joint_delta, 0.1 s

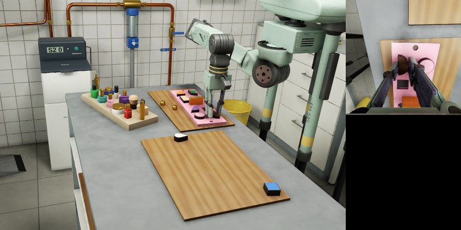R joints 63 103 -67 144 -64 93 -5, 482 55 38, 0 0 -100, 100 -2 0, 24. Torso joints 578. Base. Camera 1038 1103 545, -32 -85 -41, -94 33 5

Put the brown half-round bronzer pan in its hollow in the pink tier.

R500500500500500500500510
